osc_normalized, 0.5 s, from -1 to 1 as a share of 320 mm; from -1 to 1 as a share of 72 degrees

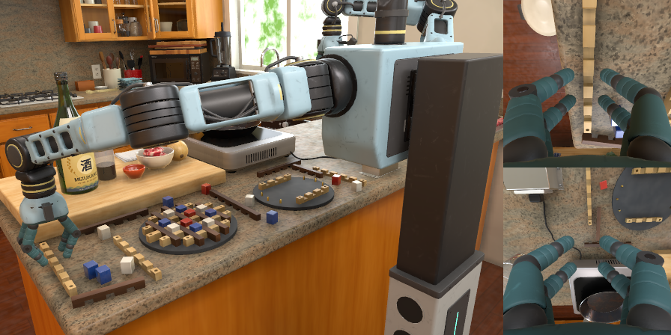R 405 -248 323, 0 0 -100, 0 100 0, 28, tips 19 -22 132, 19 22 131, -19 22 131, -19 -22 131. L 406 634 44, 0 0 -100, -2 -100 0, 28, tips 19 22 131, 19 -22 131, -19 -22 131, -19 22 131. Base. Camera -426 784 469, 73 -61 -32, -65 -76 -2

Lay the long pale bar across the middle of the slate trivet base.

[0.000, 0.000, 0.000, 0.000, 0.000, 0.000, 0.51, 0.000, 0.000, 0.000, 0.000, 0.000, 0.000, 0.000, 0.000, 0.000, 0.000, 0.000, 0.000, -0.003, -0.001, -0.059, 0.000, 0.000, 0.000, 0.49, 0.000, 0.000, 0.000, 0.000, 0.000, 0.000, 0.000, 0.000, 0.000, 0.000, 0.000, 0.000, 0.000, 0.000, 0.000]
